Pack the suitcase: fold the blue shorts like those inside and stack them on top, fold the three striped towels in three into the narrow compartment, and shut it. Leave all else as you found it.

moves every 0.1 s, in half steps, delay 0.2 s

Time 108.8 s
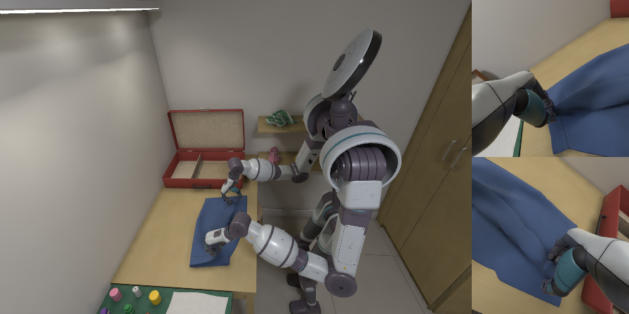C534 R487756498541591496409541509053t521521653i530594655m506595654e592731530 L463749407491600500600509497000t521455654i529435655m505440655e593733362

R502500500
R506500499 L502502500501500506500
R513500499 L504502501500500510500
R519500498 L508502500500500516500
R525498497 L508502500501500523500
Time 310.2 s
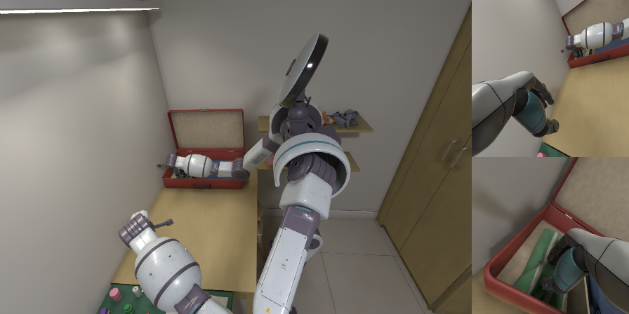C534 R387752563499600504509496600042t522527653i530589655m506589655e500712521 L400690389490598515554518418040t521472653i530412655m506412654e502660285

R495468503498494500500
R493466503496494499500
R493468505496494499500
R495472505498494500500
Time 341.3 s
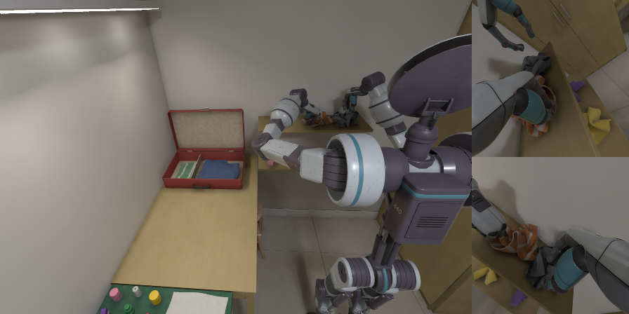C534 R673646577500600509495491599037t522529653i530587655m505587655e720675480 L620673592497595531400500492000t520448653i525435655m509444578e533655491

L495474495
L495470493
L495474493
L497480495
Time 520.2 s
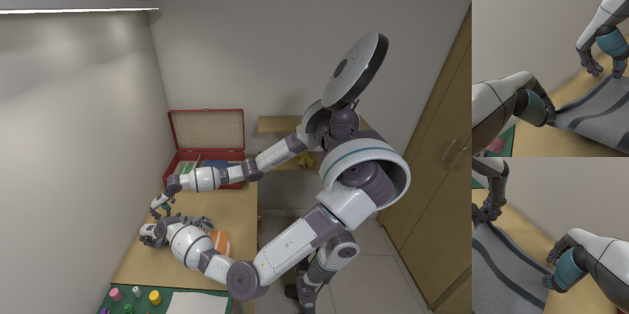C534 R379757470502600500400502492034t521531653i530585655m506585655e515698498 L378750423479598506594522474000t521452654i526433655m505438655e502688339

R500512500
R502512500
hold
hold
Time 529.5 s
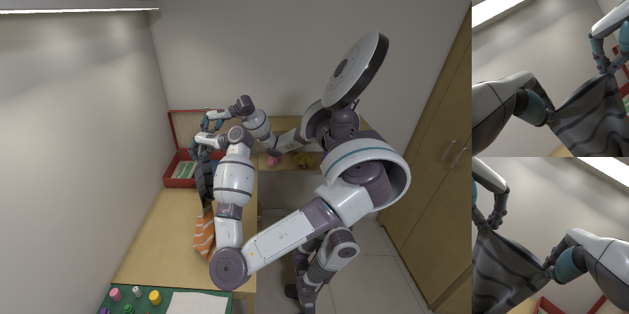C534 R456638502447585494416447490000t520549653i533563655m507557652e558696556 L451638452450585518580553472000t521451654i526432655m505438655e489669339

hold
hold
hold
hold
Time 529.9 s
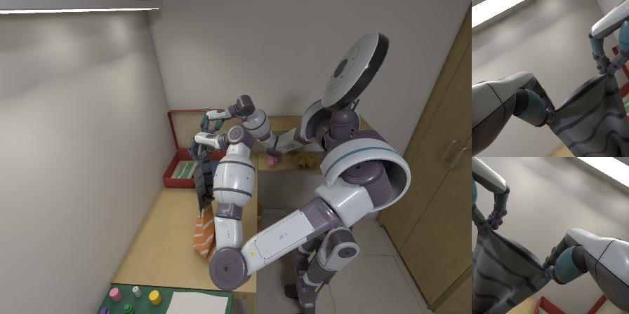C534 R456638502447585494416447490000t520549653i533563655m507557652e558696556 L451638452450585518580553472000t521451654i526432655m505438655e489669339

hold
hold
hold
hold
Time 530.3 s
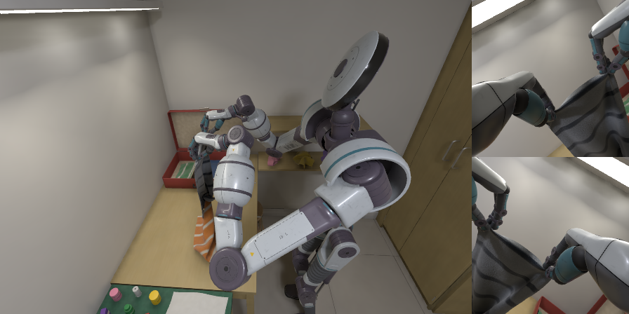C534 R456638502447585494416447490000t520549653i533563655m507557652e558696556 L451638452450585518580553472000t521451654i526432655m505438655e489669339

hold
hold
hold
hold
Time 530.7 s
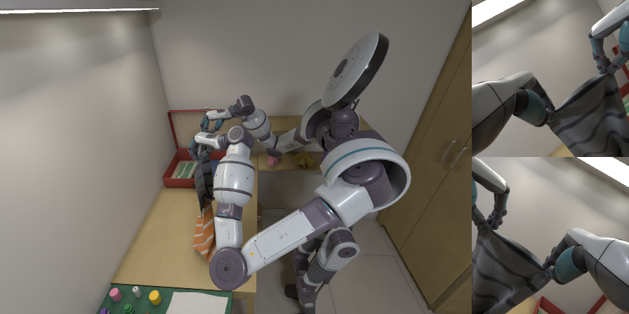C534 R456638502447585494416447490000t520549653i533563655m507557652e558696556 L451638452450585518580553472000t521451654i526432655m505438655e489669339

hold
hold
hold
hold
hold
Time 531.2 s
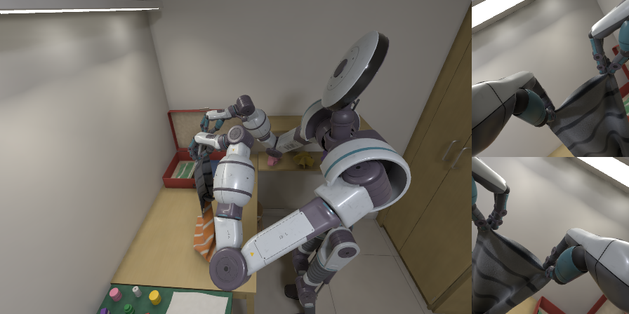C534 R456638502447585494416447490000t520549653i533563655m507557652e558696556 L451638452450585518580553472000t521451654i526432655m505438655e489669339

hold
hold
R506504491501500496500 L506504491498500498500
R515510481502500492500 L515512481497500493500
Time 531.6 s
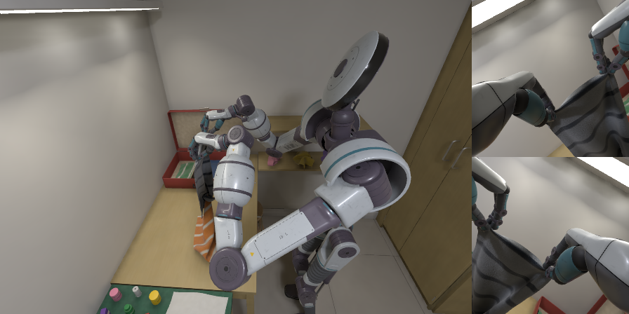C534 R456638502447585494416447490000t520549653i533563655m507557652e558696556 L451638452450585518580553472000t521451654i526432655m505438655e489669339

R521518472501500486500 L521520472494498488500
R526526467502498482500 L524526466493498484500
R526536465502498480500 L526534465494498480500e509504479
R528544467503498478500 L528544467493498478500
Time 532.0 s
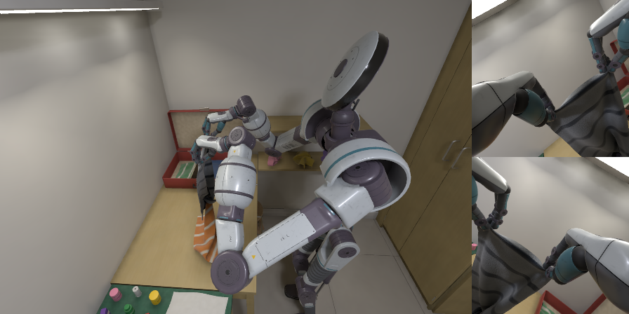C534 R461642496455589494411455489000t520549653i533563655m507557652e555695556 L456642447457589515584546471000t521451654i526433655m505438655e491670336

R527548471502498480500t504527489 L529548472492498480500
R526550477502500482500 L526550477493500484500
R522556482502500482500 L522556484493500484500
R513560487502500484500 L515560489495500485500
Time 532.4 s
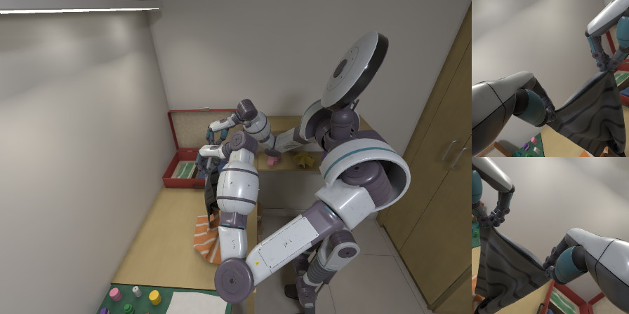C534 R466651491467594496407467487000t520549653i533563655m507557652e555695555 L462651441468594511589533470000t521452654i526433655m505438655e493672332

R493558496501500494500 L495558497497500493500
R472554504 L472554504500500500500e523520479
R459548509499500504500 L459548507501500504500e518514482
R450540511499500506500 L451540509e515512487
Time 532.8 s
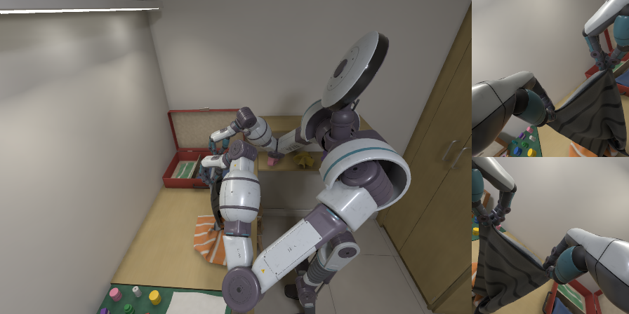C534 R467665489474597497404474487000t520549653i533563655m507557652e561700554 L462665439475597508592526469000t521452654i526433655m505438655e499679328

R446538511 L444538510501500504500e514512493
R444534510499500506500 L442532510503500505500e512510494
R444536510499500506500 L444536510503500505500e509512496
R446538511 L446538511503500505500
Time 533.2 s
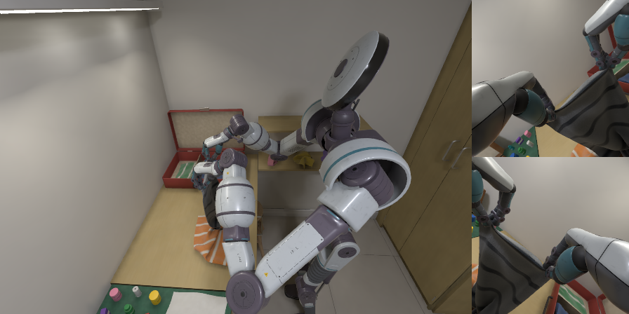C534 R456673491472596496405472487000t520549653i533563655m507557652e563702552 L452673441473596508591528470000t521452654i526433655m505438655e502681326

R446536511501500504500 L446536511
R449540509 L447538509
R449542509 L449542509
R449542509 L451542509
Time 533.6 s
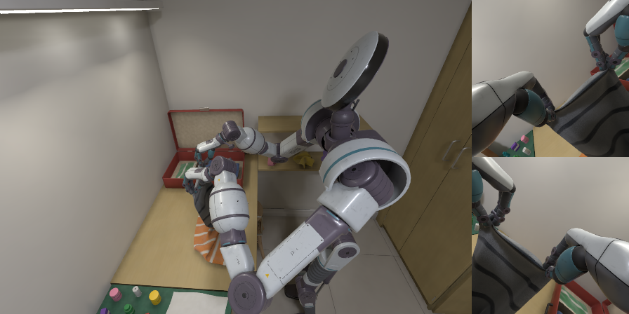C534 R443682493470595496406470487000t520549653i533563655m507557652e563705549 L438682443471595509590530470000t521452654i526433655m505438655e503684327

R451542509 L451542509e503506507
R451544509500500502500 L449542509e501504506
R451542509 L449542509e500508510
R451542509 L449542509e501510513
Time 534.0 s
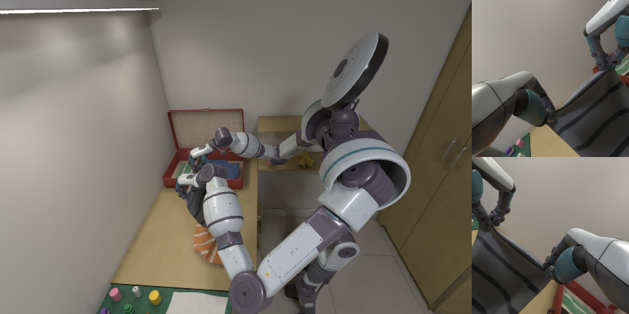C534 R432692495470595496406470487000t520549653i533563655m507557652e561707546 L428692445471595509590530470000t521452654i526433655m505438655e504686329

R449542509 L449542509e501508515
R449542509 L448540511e498506516
R451544508 L451544509e498508518
R451542509 L449542509e498508520
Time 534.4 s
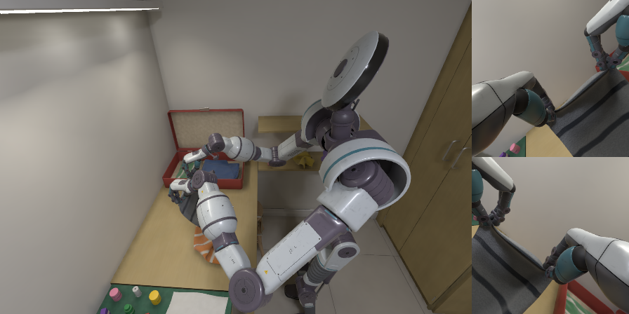C534 R421701497470595496406470487000t520549653i533563655m507557652e558708542 L417701447471595509590530470000t521452654i526433655m505438655e503687332

R449540509 L449540509e495506521
R449542509 L449540509e495504521
R449542507 L449544509e495504523
R449538509 L447538509e492502525
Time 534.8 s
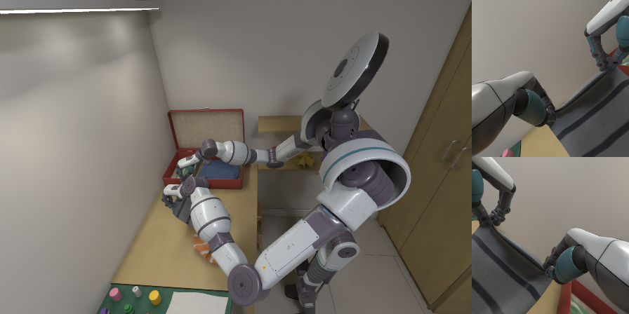C534 R411711499470595496406470487000t520549653i533563655m507557652e553708538 L406711449471595509590530470000t521452654i526433655m505438655e502688337

R449542509 L449540509e492502527
R449542507 L447540509e491502529
R447538507 L447536509e491500531
R447538509 L447538509e491498533
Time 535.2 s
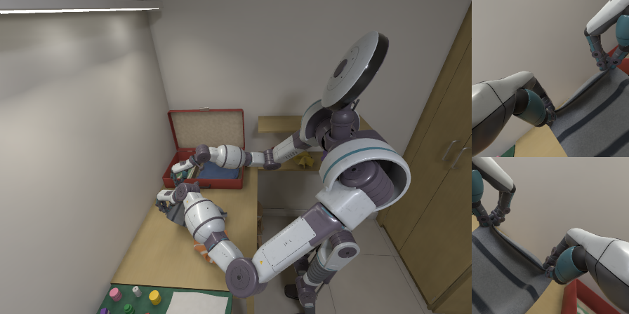C534 R399720501470595496406470487000t520549653i533563655m507557652e547707534 L394720451471595509590530470000t521452654i526433655m505438655e500688343

R447538507 L447540509e490498535
R447540507 L447540509e487496538
R447538509 L445538506e487494540
R445536506 L445536508e486492542
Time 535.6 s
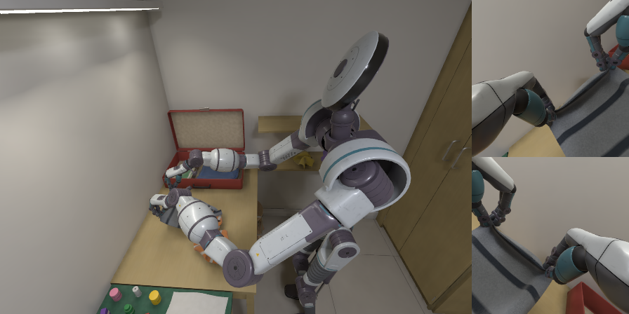C534 R389728502470595496406470487000t520549653i533563655m507557652e541706531 L384728452471595509590530470000t521452654i526433655m505438655e498688349

R445536506 L447536509e486490546
R447538507 L447538509e487488550
R445536508 L445536508e483484556
R447536509 L445534508
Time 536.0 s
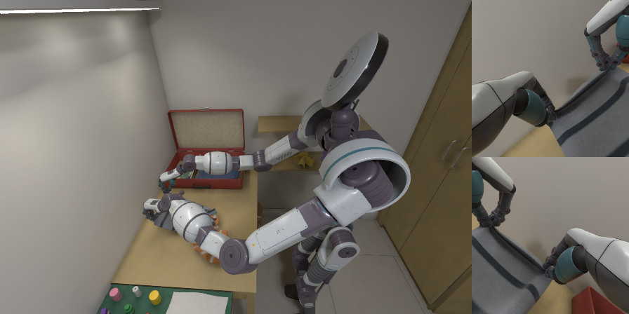C534 R376738504470595496406469487000t520549653i533563655m507557652e530701524 L371738454471595509590530470000t521452654i526433655m505438655e494685361

R452534506 L452534506
R458528505 L456526506
R467516503 L466518505
R479512501 L479512503
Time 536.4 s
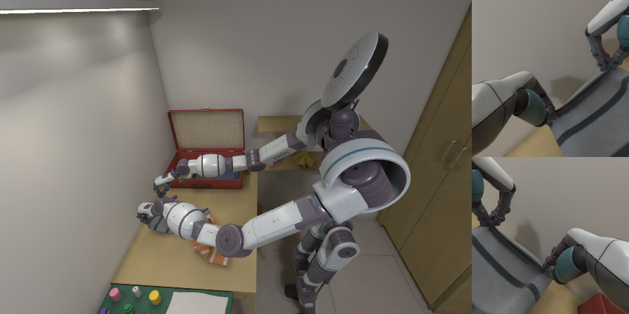C534 R367745505470595495406469487000t520549653i533563655m507557652e522696520 L362745455471595509590530470000t521452654i526433655m505438655e491682371

R490508500 L489506502
hold
hold
L500498502
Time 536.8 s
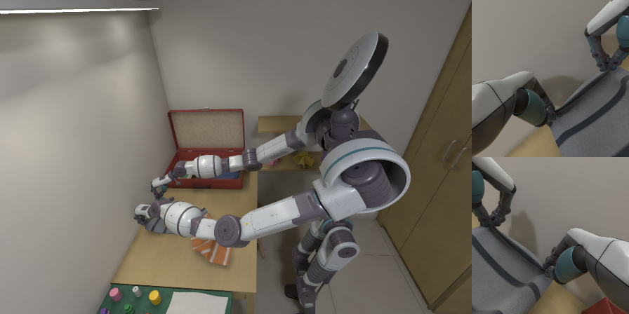C534 R363748505469595496406469487000t520549653i533563655m507557652e517693516 L358747455471595510590531470000t521452654i526433655m505438655e490679379

hold
hold
hold
R500502502 L502500500
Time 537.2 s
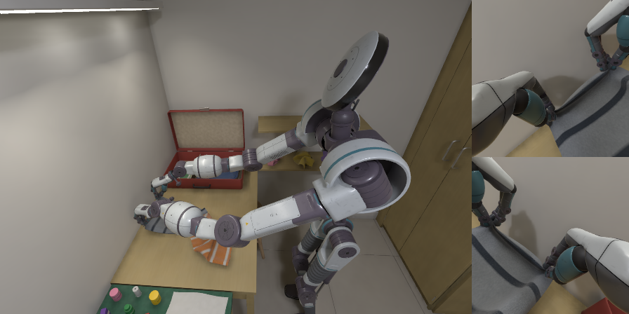C534 R363747505469595496406469487000t520549653i533563655m507557652e517693516 L357747456470595510590531470000t521452654i526433655m505438655e490679379

hold
R500500500
hold
hold
hold
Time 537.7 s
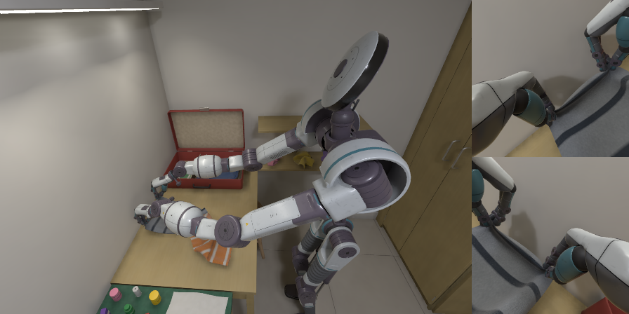C534 R363747506469595496406469487000t520549653i533563655m507557652e517693516 L358747456470595510590531470000t521452654i526433655m505438655e490679379

R506496499500500498500 L506496499500500498500
R515492499501502496500 L515492499499500496500
R525486499501504494500 L523488499497498493500
R531486497500504490500 L529486500498498491500
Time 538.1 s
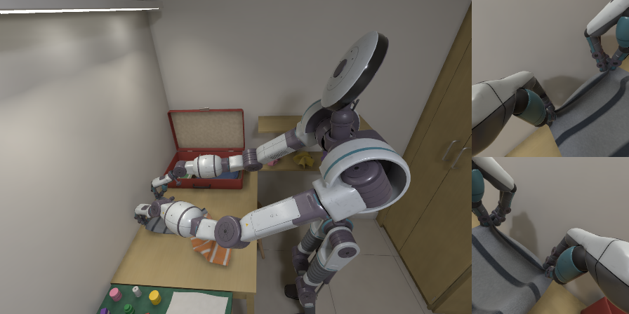C534 R364747506470595496405470488000t520549653i533563655m507557652e518693517 L359746456472595509591530470000t521452654i526433655m505438655e490679377

R535486498501506488500 L533484499496498489500
R537486498501506488500 L535486498496500489500
R539492499500504490500 L537490498496500489500e500500471
R542496497502502490500 L539494499496500489500e500500473
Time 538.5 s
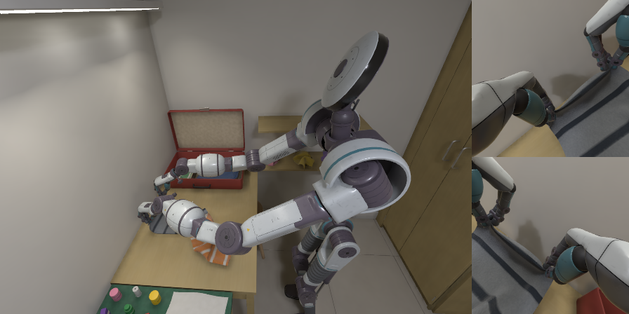C534 R372743505478597498403477492000t520549653i533563655m507557652e523697520 L367743455478597507593523471000t521452654i526433655m505438655e491681371

R542496497501502488500 L539494499496502489500
R542496497501502488500 L539496499496502489500
R540496497501502488500 L539498499496502489500
R542500497500500490500 L539500499496502489500
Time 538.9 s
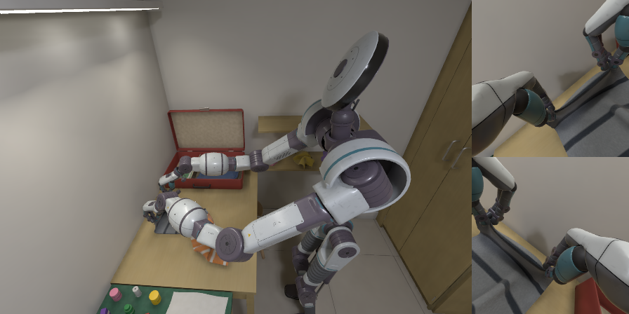C534 R380743505484599499402484493000t520549653i533563655m507557652e527700522 L375742455485599505594516470000t521452654i526433655m505438655e491682367

R540502497500500490500 L539504499498502489500
R542508497500502492500 L539508499498502491500
R540512497500502492500 L538512496497502493500
R540514497500502492500 L537514498497502493500
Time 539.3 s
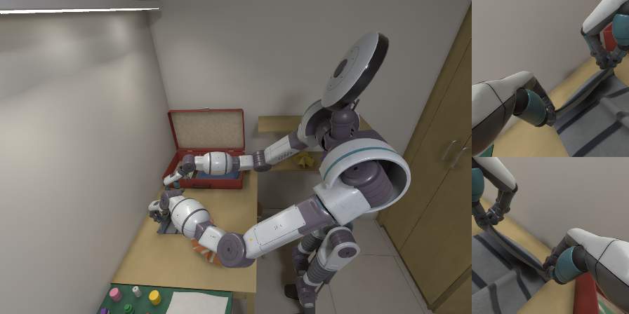C534 R390743504491600499401491494000t520549653i533563655m507557652e532702525 L384743455492600503594509468000t521452654i526433655m505438655e493683363

R538516496 L535516498e508508483
R538520496 L535518498
R538524496500498500500 L534524495500498500500
R536524496 L533526497502496502500
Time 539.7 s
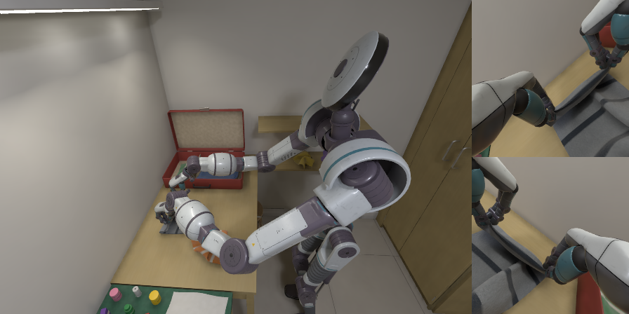C534 R399746503495600499400495495000t520549653i533563655m507557652e538705527 L392746454495600501594506467000t521452654i526433655m505438655e495686358

R530524496502498502500 L529524498
R523522497 L523522499500498502500
R517520498500498502500 L517518498
R511516498 L511514498500498500500
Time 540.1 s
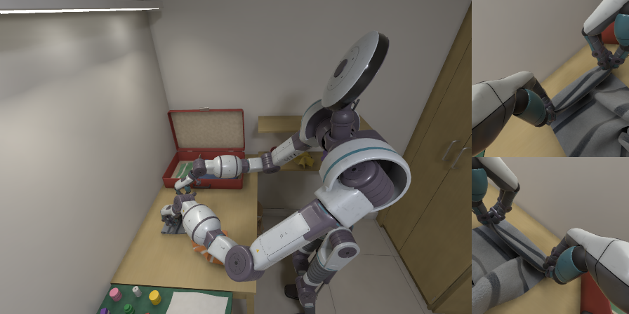C534 R406751502493600500400493494000t520549653i533563655m507557652e546709529 L399751454493600502595507469000t521452654i526433655m505438655e500691355

R504508499 L504506499
hold
hold
L502502500
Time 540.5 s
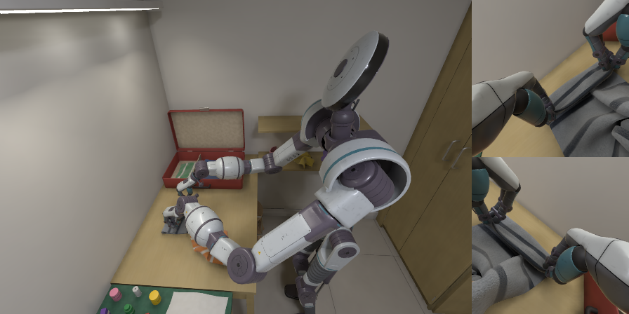C534 R408754502492600500401492493000t520549653i533563655m507557652e549711530 L400753453493600502595508470000t521452654i526433655m505438655e501693354

hold
hold
R502498500
hold
hold
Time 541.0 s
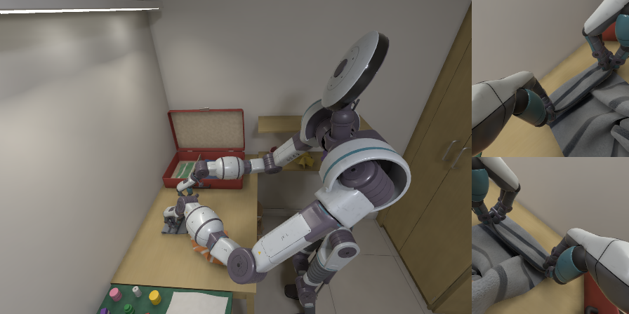C534 R408754502493600500401493493000t520549653i533563655m507557652e549711530 L401754453493600502595508470000t521452654i526433655m505438655e502693354

hold
R500498498500500492500t504523491i496484493m500499499 L502498498497500493500t503475490i503518493m501506496
R502498498502500484500t502506496i497500498m499512502 L502498498495500485500t501493496i503503498m501493499
R500496500502500482500t501485501i498518501m499525503 L500498498496500483500t500513499i503486500m501481500
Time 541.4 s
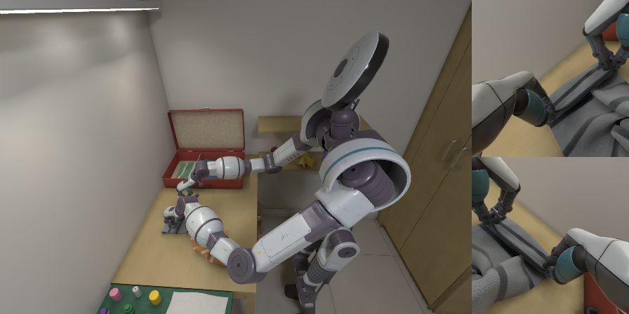C534 R408754502495600500400495493000t520549653i533563655m507557652e548711530 L401754453495600501595505470000t522452654i527433655m505438655e501693354

R504502501500500482500t502481501i498522499m499529503 L502500498494500482500t499520500i501481500m501474502
R504500499500500482500t503475501i498521499m500520501 L506500499494500482500t499523500i501478499m500480500
R506498499502500482500t501487500i499513499 L506496501496500483500t499513500i500489499e482480516
R510498500502500482500t500495500i499505500m500503500 L511502498496500483500t500504500m500498499
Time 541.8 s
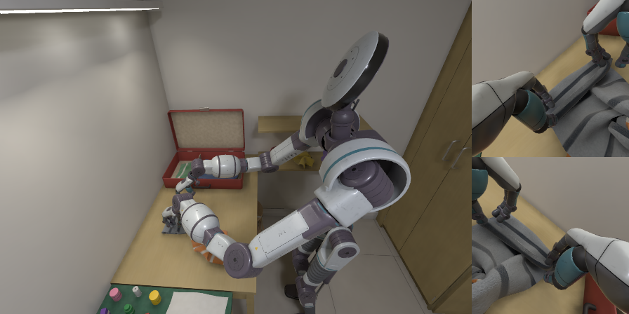C534 R410754502508600500401508493031t522533653i530583655m506585655e542707529 L402753453508600497595492470034t522469653i530415655m506414655e498689358

R513502499502500482500 L511500496495500485500i500501500
R515500499502500484500 L517500498495500485500t500499500
R519498498502500484500 L519500498493500484500t500499500
R525500499502502484500 L523500499493500484500
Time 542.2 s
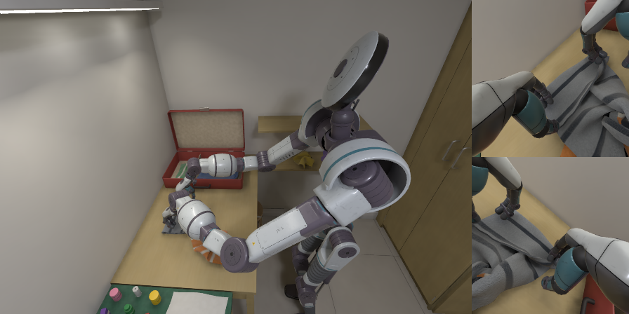C534 R413754502521598502402521493041t522527653i530589655m506588654e538705528 L406754452520598494593479471040t521473653i530412654m506412654e495687361

R527500498500500484500 L527498500495500485500
R531500499500500490500 L531500497
R533500497 L534500495499500496500
R536502496500500498500 L536502494
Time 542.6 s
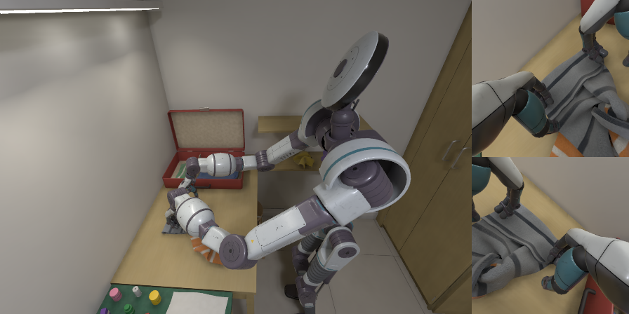C534 R419754502531595502405531494041t522527653i529588655m506588654e537704529 L412754452529595491591470472040t521472653i530412654m506412654e495686362

R534500495 L533498497
R531500497 L531502497
R531500499 L531500497e507504477
R529488498 L530490496
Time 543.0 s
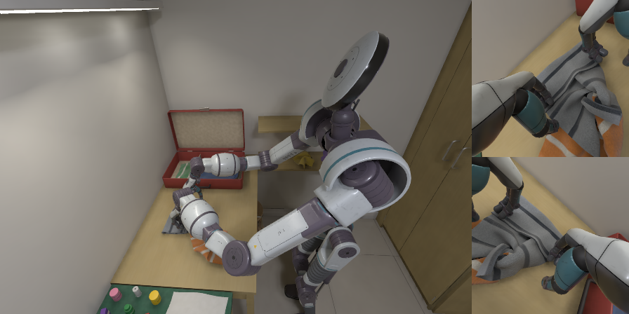C534 R426754501531595502405531494041t522527653i529588655m506588654e542706531 L418754451529595491591469472040t521472653i530412654m506412654e497689358

R527476498 L525474497
R523462497 L523462497
R519452498 L521452499
R515446499 L515446499
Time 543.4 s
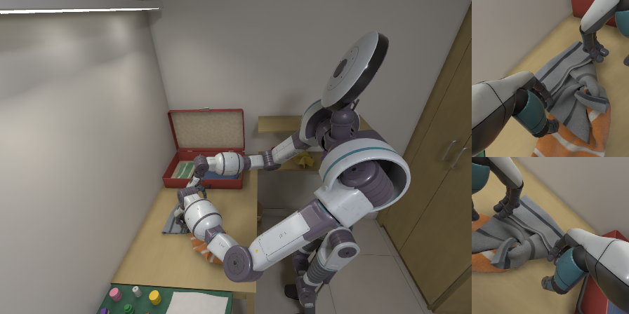C534 R433749500531595502405531494041t522527653i529588655m506588654e548708534 L425749450529595491591469472040t521472653i530412654m506412654e499689352

R511450498 L511450498
R504470499 L504470499
R500490500 L500490500
hold
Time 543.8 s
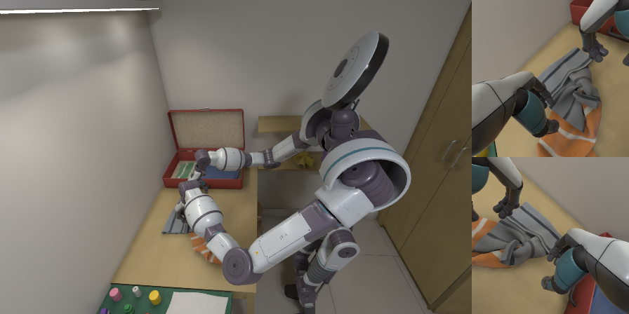C534 R435739500531595502405531494041t522527653i529588655m506588654e548706536 L428739450529595491591469472040t521472653i530412654m506412654e498687350

hold
hold
hold
R508496502499500504500 L508496492501504504500
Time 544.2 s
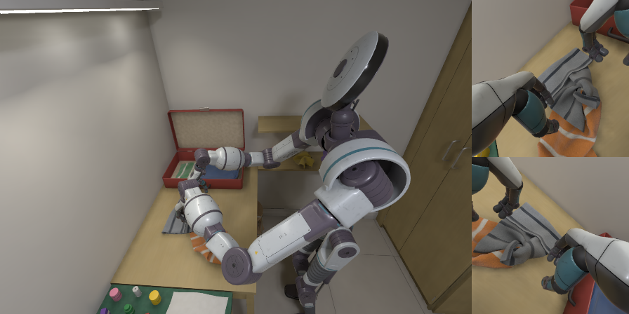C534 R435739500531595502405532494041t522527653i529588655m506588654e547706537 L428739450530595491591469472040t521472653i530412654m506412654e497687350

R515490505500500510500 L515490481504506509500
R525484508498500516500 L523484468507508514500
R531480509498498520500 L529480461508510518500
R534478512497498522500 L534478456510512521500
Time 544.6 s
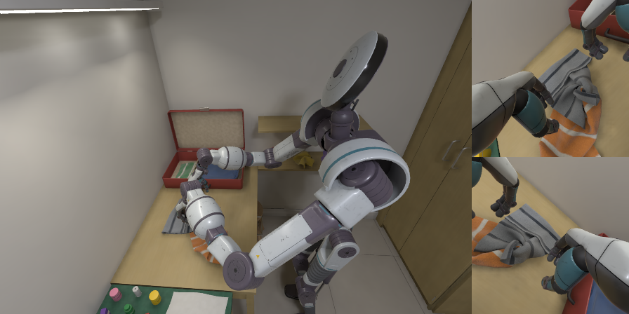C534 R438737501525597502403525494041t522527653i529588655m506588654e553707539 L430737446523597492591475467040t521472653i530412654m506412654e500688343

R536478512499500522500 L537476453510512521500e539500410
R536478512499500524500 L537478453510514521500
R536478512499498524500 L535478453510514521500
R534480512498498520500 L532482456508512518500
